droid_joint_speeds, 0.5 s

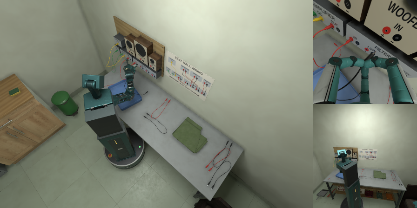R joints 56 47 129 55 -108 114, 459 -353 362, 62 -56 -55, -72 -68 -11, 0, tips 0 -10 138, 5 3 135, -9 5 138. Torso joints 555. Base. Camera -752 -225 1620, 50 -15 -86, -29 -96 0

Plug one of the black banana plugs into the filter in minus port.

[-0.17, -0.14, -0.41, 0.13, 0.10, -0.21, 0.96, 0.000, 0.002, -0.002, -0.002, 0.000, -0.002, 0.002, -0.002, -0.002, 0.000, 0.000, 0.000, 0.000]
